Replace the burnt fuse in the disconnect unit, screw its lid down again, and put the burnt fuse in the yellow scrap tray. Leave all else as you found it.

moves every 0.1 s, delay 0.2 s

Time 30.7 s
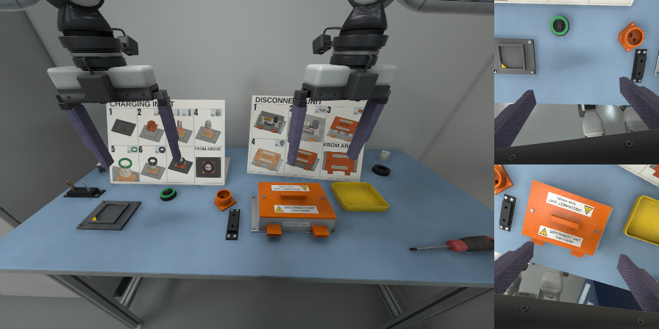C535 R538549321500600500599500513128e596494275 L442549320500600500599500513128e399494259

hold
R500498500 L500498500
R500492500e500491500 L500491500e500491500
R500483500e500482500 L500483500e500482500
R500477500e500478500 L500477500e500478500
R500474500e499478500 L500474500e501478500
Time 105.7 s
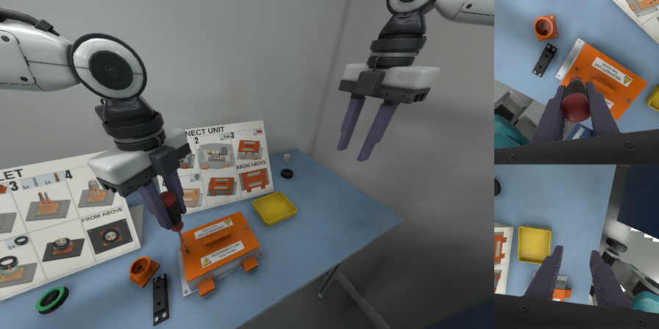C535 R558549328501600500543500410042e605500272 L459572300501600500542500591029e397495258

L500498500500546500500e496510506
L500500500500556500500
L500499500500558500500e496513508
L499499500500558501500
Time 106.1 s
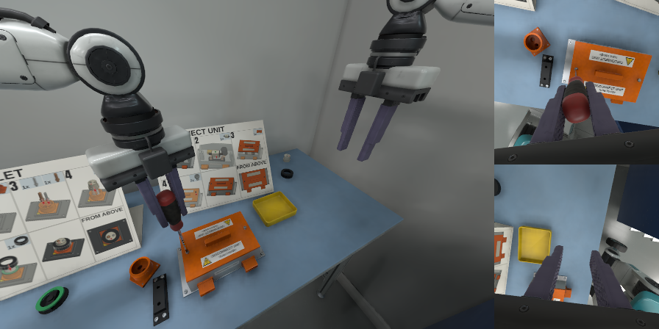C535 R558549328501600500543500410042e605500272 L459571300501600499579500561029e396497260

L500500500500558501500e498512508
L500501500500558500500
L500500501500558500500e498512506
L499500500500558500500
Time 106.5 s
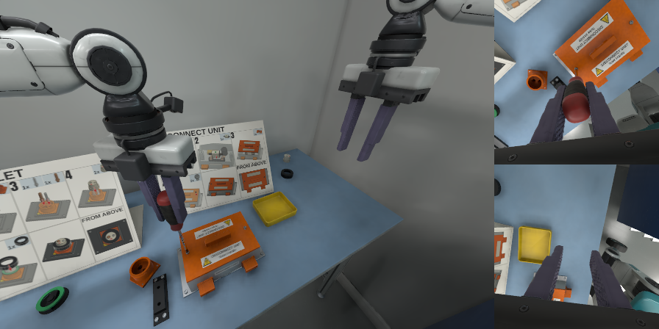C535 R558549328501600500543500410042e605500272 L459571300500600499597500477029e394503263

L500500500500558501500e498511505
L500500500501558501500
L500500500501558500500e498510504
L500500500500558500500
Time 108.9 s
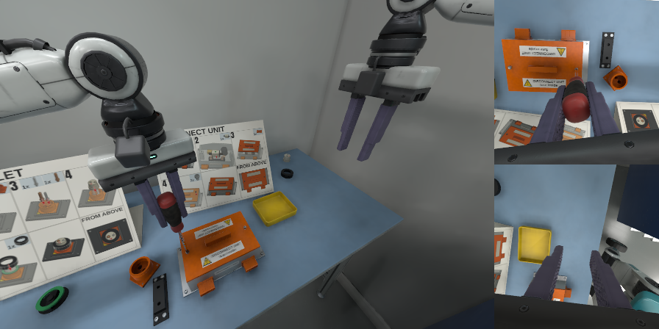C535 R558549328501600500543500410042e605500272 L459572300499600502426500433029e392518269

L501503500500441499500
L501503500500441499500
L501503500500441499500e501490496
L500503500500441499500
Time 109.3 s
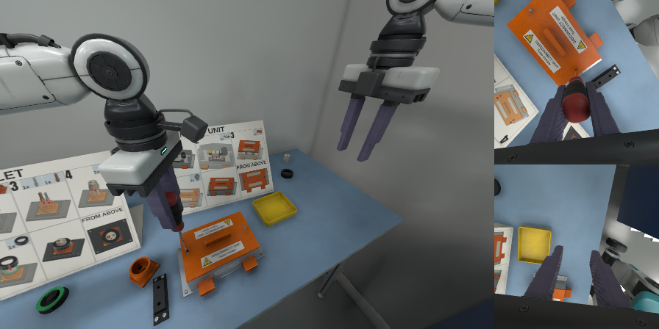C535 R558549328501600500543500410042e605500272 L459572300498600501506501400029e393513268

L500503500500440499500e501489494
L500503501500440499500
L500503501500441499500e502489494
L500503501500441499500
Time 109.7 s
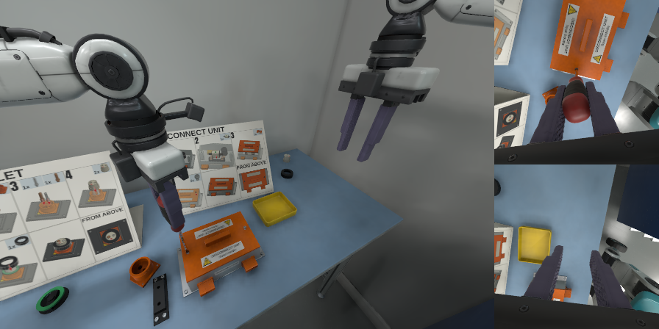C535 R558549328501600500543500410042e605500272 L459572300499600500582501442029e393508266

L500503501500441499500e502487493
L500503501500441500500
L501503500500441500500
L500503500500441500500e504486492
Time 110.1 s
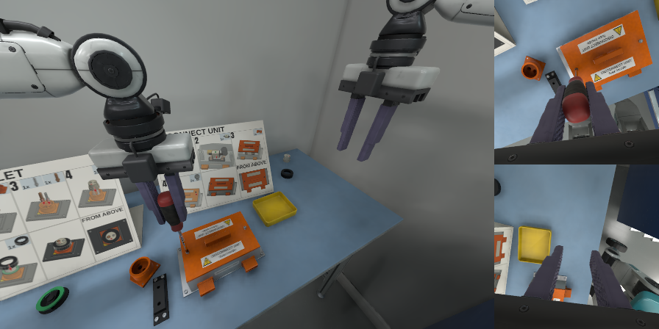C535 R558549328501600500543500410042e605500272 L459572300500600499596500527029e394503263

L500502500500445499500
L500500500500465500500
L500497500500491500500
L500496500500522500500
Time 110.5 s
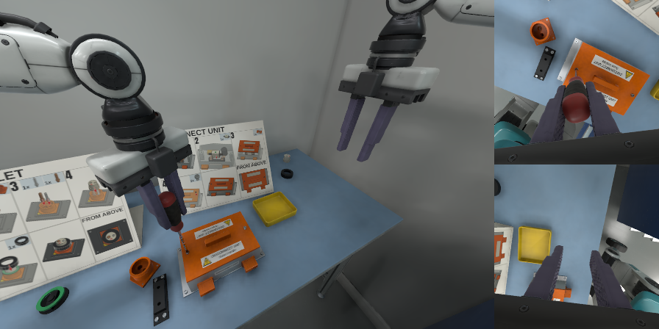C535 R558550328501600500543500410042e605500272 L459572300501600500546500589029e396497260

L500497500500547500500e497510506
L500499500500556500500
L500500500500557500500e497513507
L500500500500558501500
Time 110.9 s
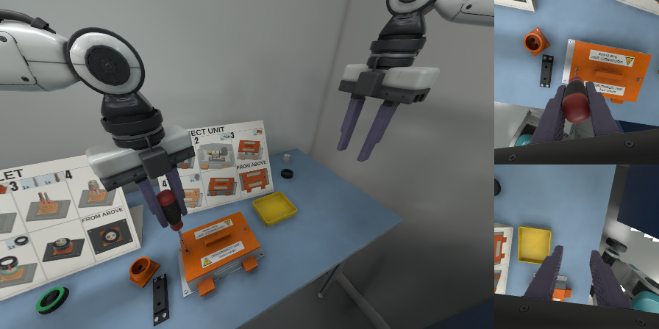C535 R558549328501600500543500410042e605500272 L459571300501600499579500561029e395499260

L500500500500558501500e498511507
L500500500500558500500
L499500500500558500500
L499500501500558500500e498511505
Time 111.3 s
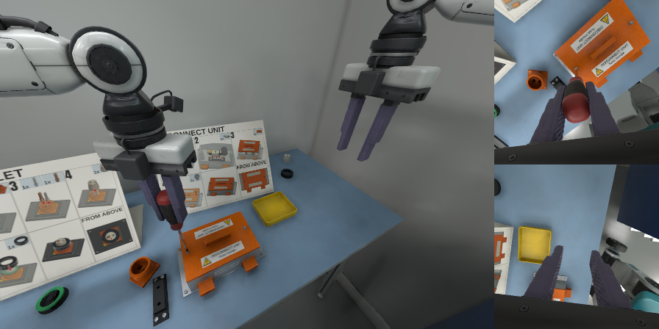C535 R558549328501600500543500410042e605500272 L459571300500600499597500477029e394504264

L500500500500558500500
L500500500501558501500
L500500500501558501500e498510504
L500500500500558500500
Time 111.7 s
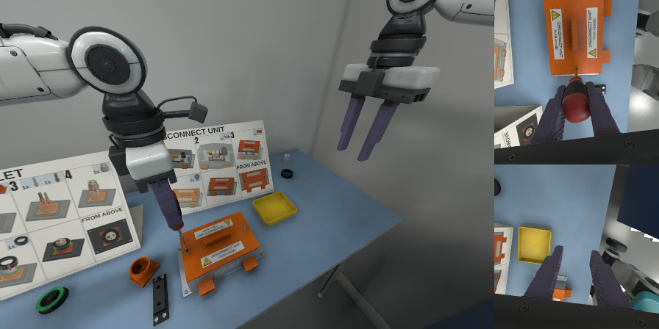C535 R558549328501600500543500410042e605500272 L459571300499600500543500410029e393510266

L500500500500558500500e500509504
L500500500500558500500
L500500500500558500500
L500500501500558500500e499509503
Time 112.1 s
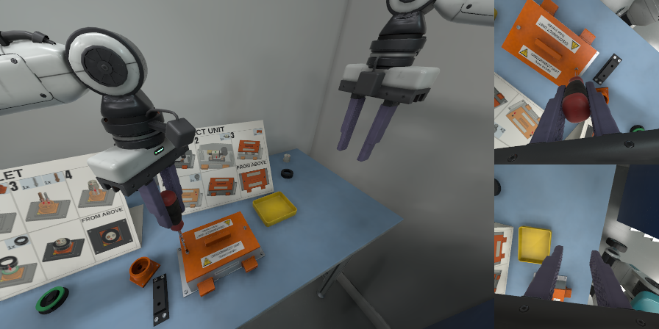C535 R558549328501600500543500410042e605500272 L459571300499600501456500410029e393515268

L501500500500558500500
L501500500501558500500
L500500500501558500500e500509503
L500500500500558501500e499499499
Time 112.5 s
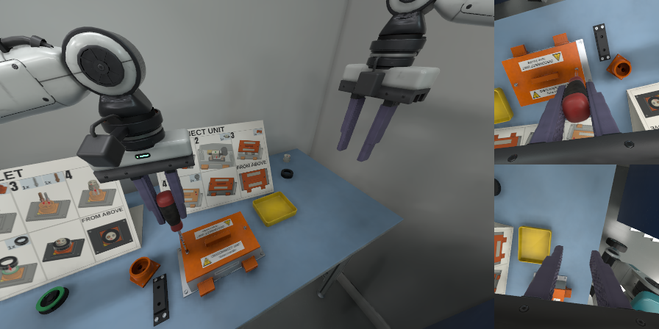C535 R558549328501600500543500410042e605500272 L459571300500600501403500478029e392519270

L500500500500554501500e499496498
L501499500500534500500
hold
L500500500500502500500
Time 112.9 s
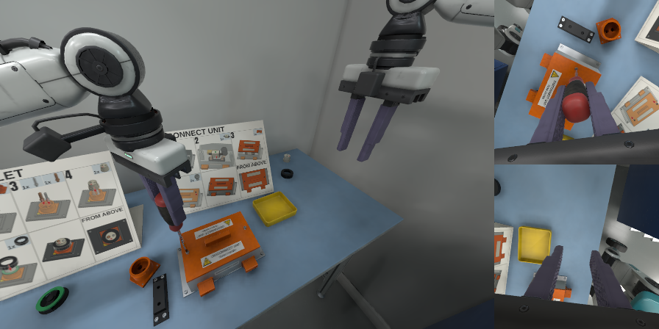C535 R558549328501600500543500410042e605500272 L459571301500600501417500556029e392521270

hold
hold
L500503500
L500506500500496500500
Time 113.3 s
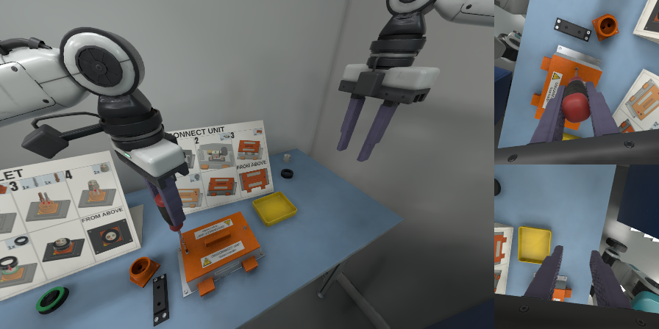C535 R558549328501600500543500410042e605500272 L459571301501600501420500560029e392521270

L499505500500475500500
L500504500500453500500e498492496
L500503500499443499500e500489496
L500503500499442499500
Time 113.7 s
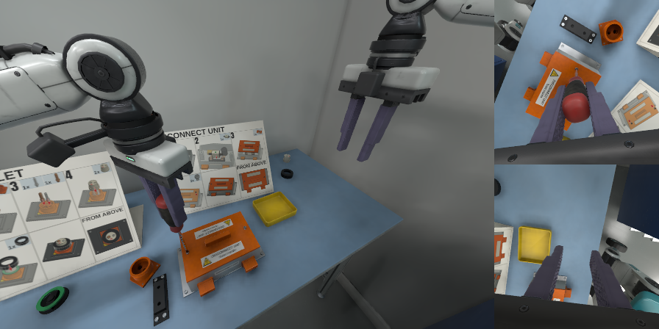C535 R558549328501600500543500410042e605500272 L459572301500600502407500537029e392521270

L500503499500442499500
L501503499500441500500e501489496
L501503500499441499500
L501503500499441499500e502490497
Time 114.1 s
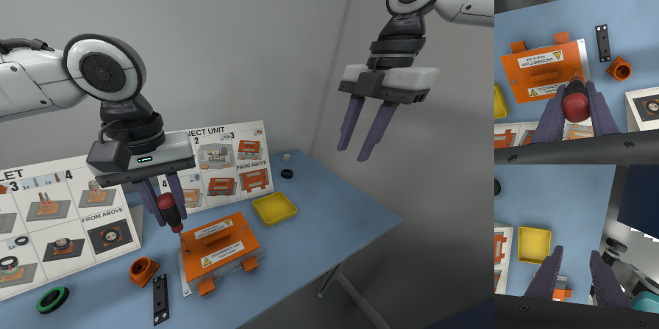C535 R558550328501600500543500410042e605500272 L459572300499600502413501451029e392517269

L501503500499441499500
L501503500500442499500e502490496
L501503500500442499500
L500503500500441499500e502489495
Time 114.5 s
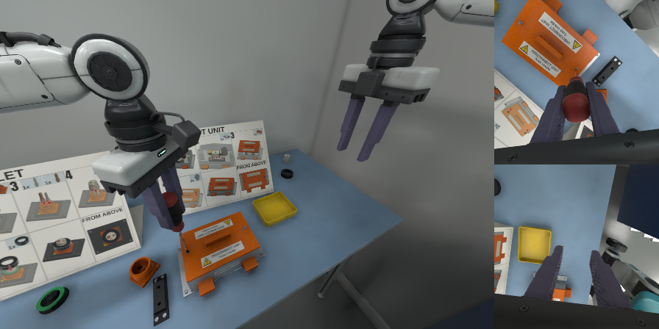C535 R558549328501600500543500410042e605500272 L459572301498600501484500401029e393512267

L500503500500441499500
L500503500500441499500e502489494
L501503501500441499500
L501503501500441499500e503488494
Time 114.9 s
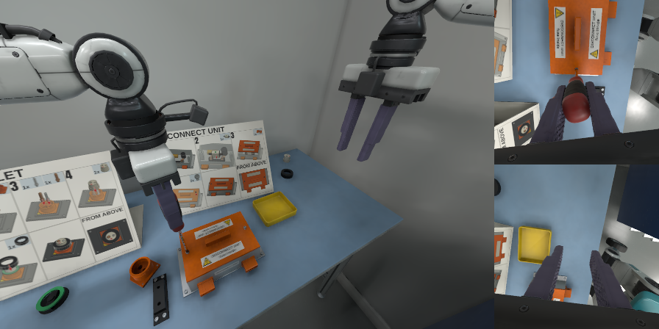C535 R558549328501600500543500410042e605500272 L459572300499600500567501425029e394506265

L500503501500442499500
L500503501500442499500e503487493
L500503501500441500500
L500503500500441500500e506485492
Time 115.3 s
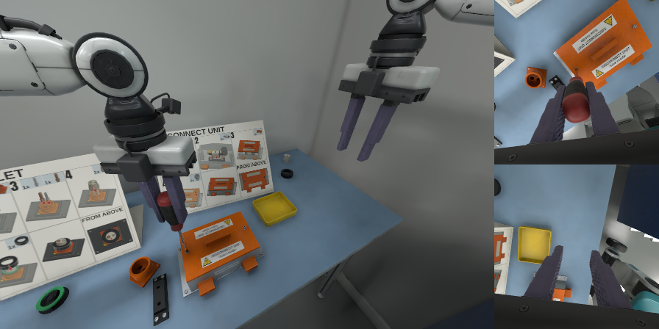C535 R558549328501600500543500410042e605500272 L459572300500600499600500505029e395501262

L500503500500441500500
L500502500500445500500
L500500500500466500500e505490494
L500497500500492500500
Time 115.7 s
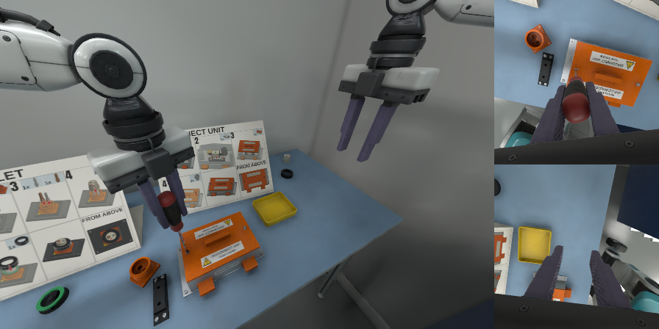C535 R558550328501600500543500410042e605500272 L459572301501600499559500581029e397495259

L500496500500523500500
L500498500500547500500e495511507
L500499500500556500500
L500499500500558500500
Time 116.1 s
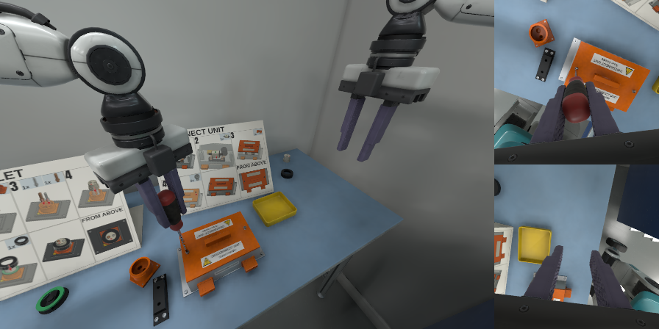C535 R558549328501600500543500410042e605500272 L459571300501600499564500577029e398493258

L499500500500558500500e496514508
L499500500500557500500
L500500500501558501500e497512507
L500500501501558501500
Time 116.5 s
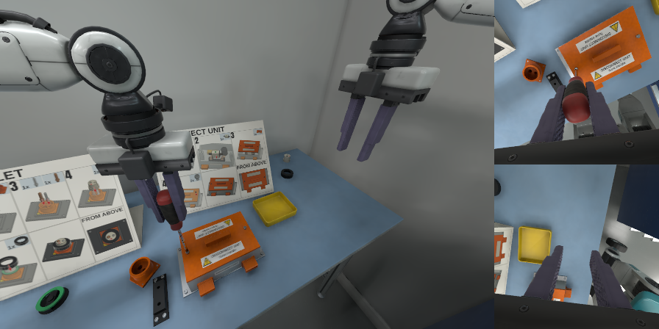C535 R558549328501600500543500410042e605500272 L459570300500600499600500498029e395500261

L500500500500558500500e498511506
L500500500500558500500
L500500500500558500500
L500500500500558501500e498511505
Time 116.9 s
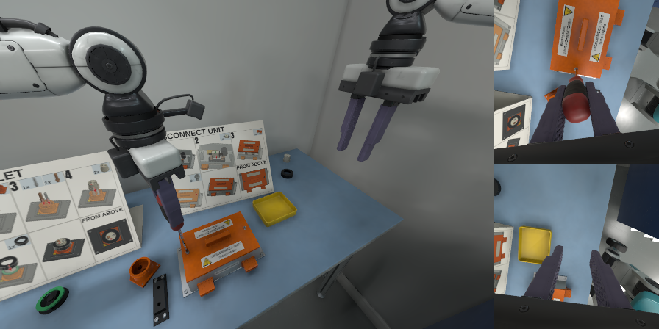C535 R558549328501600500543500410042e605500272 L459570300499600500561500421029e394505264

L500500501500558501500
L501500500500558500500e498510504
L500500500500558500500
L500500500501558500500e498510503
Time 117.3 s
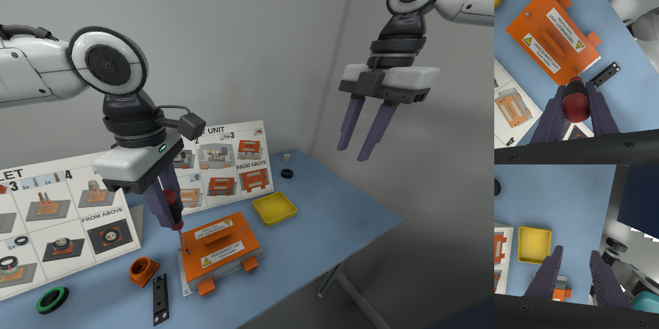C535 R558549328501600500543500410042e605500272 L459570300498600500477500403029e393511267

L500500500500558500500
L500500500500558500500e498510503
L500500500500558500500
L501500500500558500500
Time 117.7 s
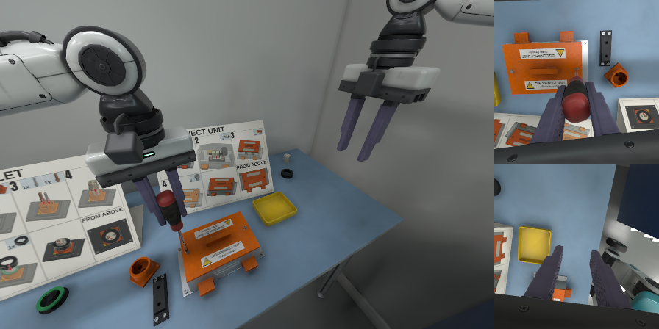C535 R558549328501600500543500410042e605500272 L459570300499600501410500457029e392516269

L500500500500558500500e500509503
L500501500500554500500
L500503500500533500500
L500506500500508500500
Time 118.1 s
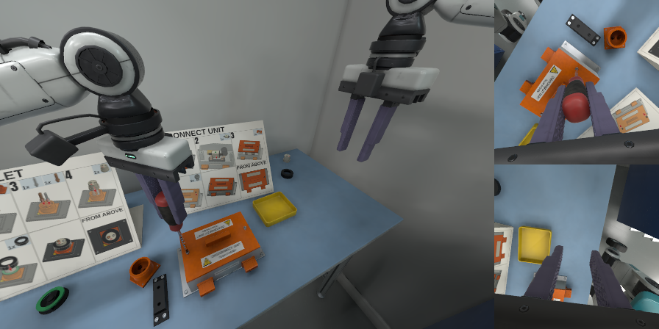C535 R558550328501600500543500410042e605500272 L459571301501600501410500543029e392521270

L500504500500479500500
L500504500500456500500e500492497
L500503500500446500500e500489496
L500503499500444500500
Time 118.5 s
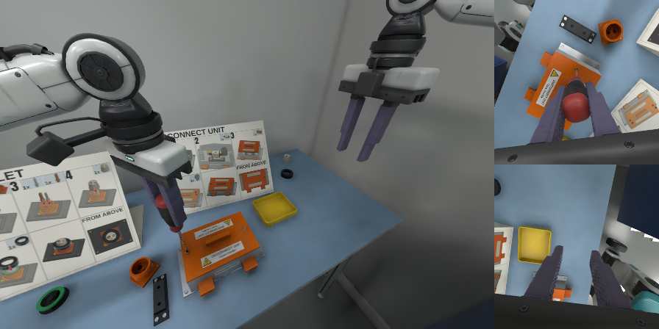C535 R558550328501600500543500410042e605500272 L459572301501600502408500539029e392522271

L500503499500444500500
L500503500499444499500e501490497
L500503500499444499500
L501503500499444499500
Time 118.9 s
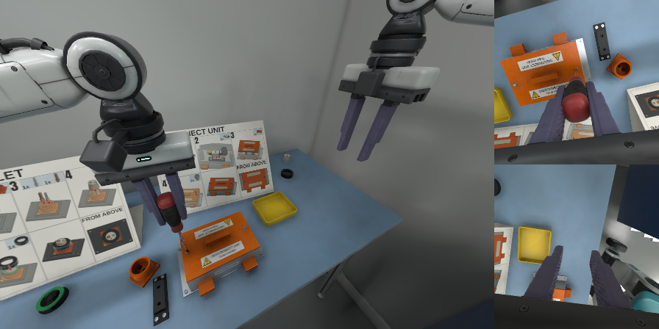C535 R558549328501600500543500410042e605500272 L459571300499600502410500457029e392518269

L501503500500444500500e501490496
L501503500500444499500
L500503500500445499500e501490495
L500503500500445499500
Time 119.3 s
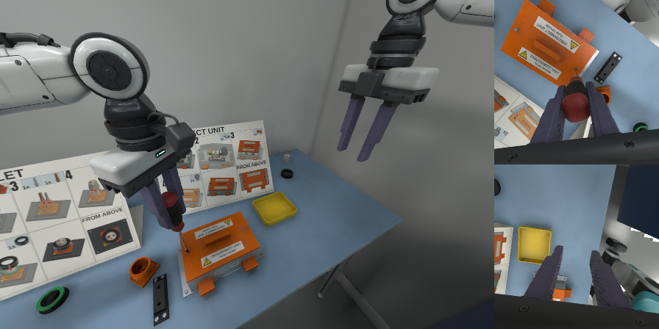C535 R558549328501600500543500410042e605500272 L459571301498600501473500404029e393513268

L501503500500444499500
L501503500500444499500e501489495
L501503501500444499500
L500503501500444499500e501489494
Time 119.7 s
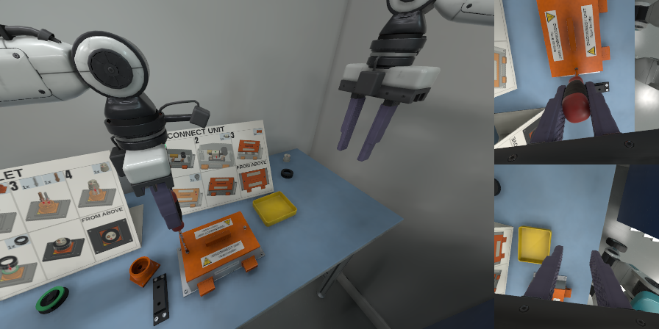C535 R558549328501600500543500410042e605500272 L459571300498600500553501415029e394509266

L500503501500444499500
L500503501500444499500e502489493
L500503501500444499500
L500503500500444500500e503487493
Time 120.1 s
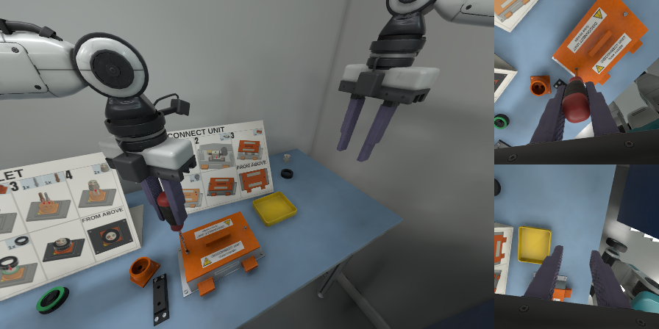C535 R558549328501600500543500410042e605500272 L459571300500600499599500484029e394504264

L501503500500444500500
L500503500500448500500
L500503500500468500500e503492494
L499503500500488500500
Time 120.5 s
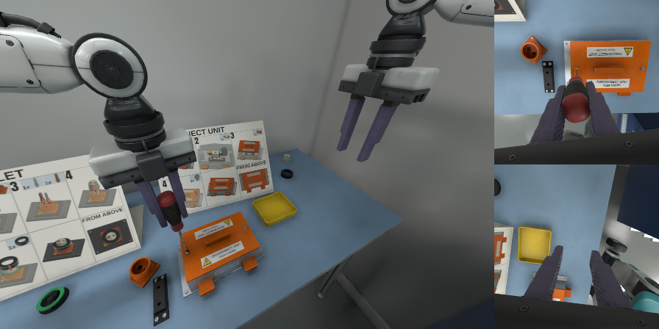C535 R558550328501600500543500410042e605500272 L459572300501600499578500562029e396498261

hold
hold
L500503501500476500500
L500503501500453500500e506488494
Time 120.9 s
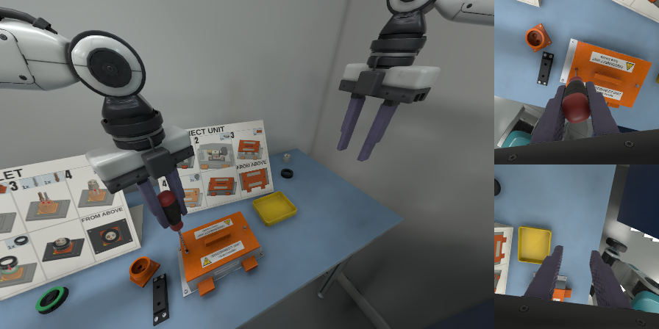C535 R558549328501600500543500410042e605500272 L459571300501600500565500576029e397495259

L500503500500445500500
L499503500500448500500e508485491
L499503500500468499500
L499503500500488500500
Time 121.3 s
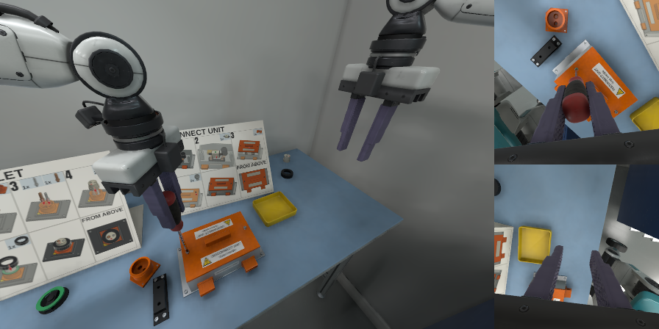C535 R558549328501600500543500410042e605500272 L459571301501600500505500600029e399492257

L500503500
hold
hold
hold
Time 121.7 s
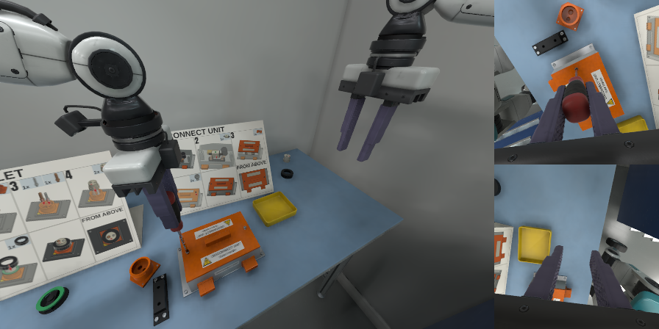C535 R558549328501600500543500410042e605500272 L459571301501600501486499599029e400489255

R497501500 L499501500
R486507497 L498489498
R473514494 L494476494
R461519491 L483472482500501500500
R453522488e481494512 L472476469500502500500e472498465
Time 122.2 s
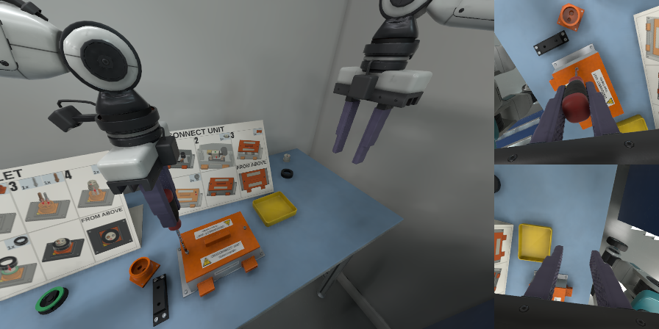C535 R554552327501600500543500410042e604499272 L459568300501600501486499599029e400489254

R449524487e476493514 L465480463500503500500e468502460
R449524488e473495516 L465483462499503500500e468508461
R449525488e470497517 L472487469e474513471
R449525488e467498516 L480491478499501501500e480516485
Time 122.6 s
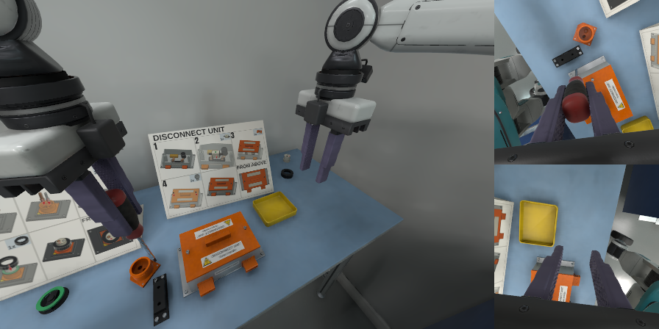C535 R533562322501600500543499410042e596498278 L446558287502600502490498599029e389488240

R449525488e464499516 L489495489e489511495
R449525489e462501515 L497499497
R450525489e459503514
R450525489e457505512
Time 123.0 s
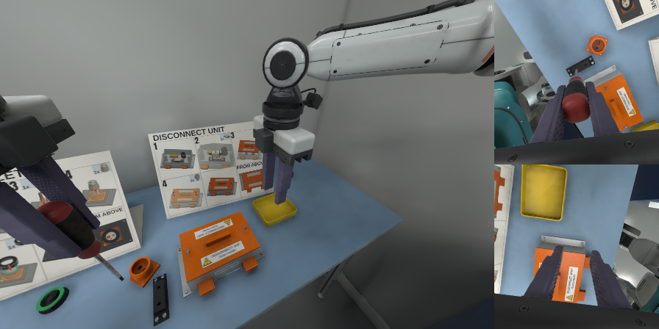C535 R510573317501600500543499410042e580496286 L439554279501600501491499600029e379494231

R449524489
R450523489
R460519491
R471514494
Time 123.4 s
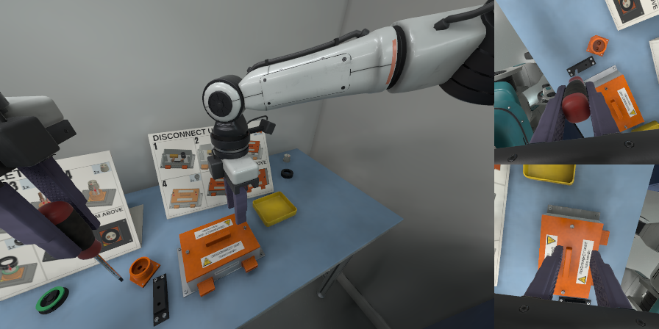C535 R488584312502600499543499410042e560499292 L439555278501600501491500600029e380494232

R485507497
hold
hold
hold
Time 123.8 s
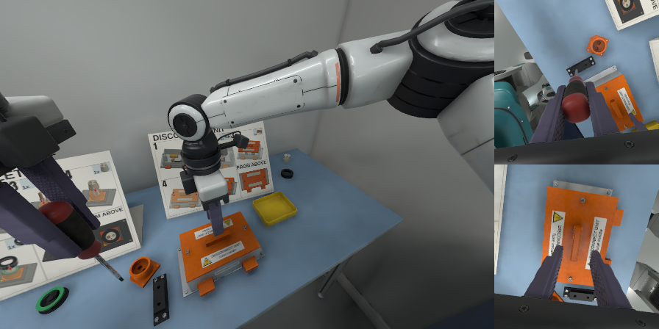C535 R477589309501600500543499410042e548502293 L439555279501600501491499600029e380494232

R500513501
R499526501500500501500e497508504
R500532500
R500531500
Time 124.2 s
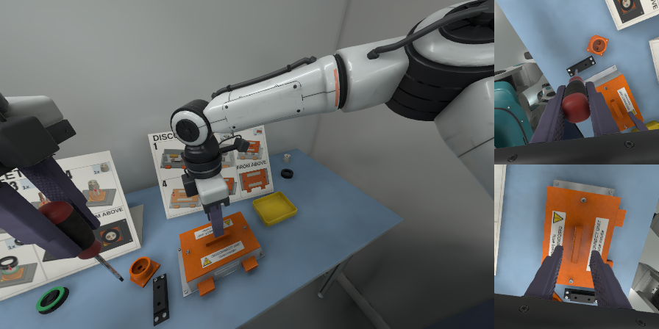C535 R477593309500600500543500410042e548503294 L439555279501600501491499600029e379494232

R500525500
R500516500
R500507500
hold
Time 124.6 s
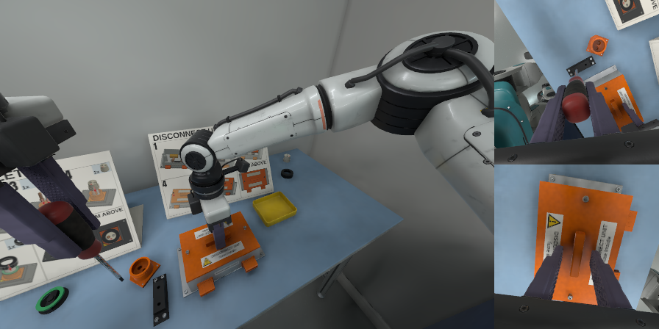C535 R477605309500600500543500410042e546509296 L439555279501600501491499600029e379494232

hold
R500500500501500500460
R500500500501500500460
R500500500500500500460
R500500500500500500471
